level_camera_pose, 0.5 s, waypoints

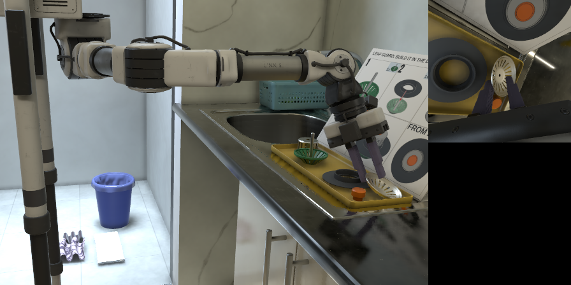R 324 294 836, 37 89 -26, 74 -45 -49, 24. Base. Camera 1196, 1 28 96, 100 -4 0
R581574459537589474574455451024 B500500500

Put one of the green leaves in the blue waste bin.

R579562461537589474574455451029
